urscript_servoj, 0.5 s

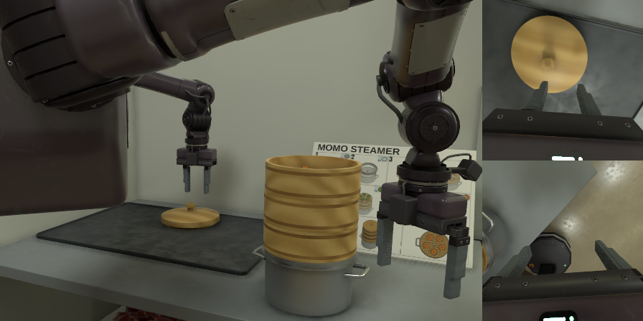R joints 109 32 -119 93 -70 15 145, 519 -170 153, 0 0 -100, 8 -100 0, 110. L joints 112 75 -129 65 -75 12 -49, 428 614 119, 0 0 -100, 78 -63 0, 49. Torso joints 764. Base. Camera 61 -628 400, 37 92 -15, 93 -38 1
servoj([1.9054, 0.5652, -2.0803, 1.6197, -1.2261, 0.2676, 2.5247]) # right
rq_move(0) # right
servoj([1.9566, 1.3115, -2.2594, 1.1346, -1.3169, 0.2167, -0.8596]) # left
rq_move(140) # left
set_torso([0.764])
set_base([0.000, 0.000, 0.0000])

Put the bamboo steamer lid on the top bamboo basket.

servoj([1.9063, 0.5671, -2.0802, 1.6213, -1.2262, 0.2675, 2.5242]) # right
servoj([1.8268, 1.2495, -2.2753, 0.9172, -1.2351, 0.3397, -0.9930]) # left
set_base([0.000, 0.000, -0.0001])
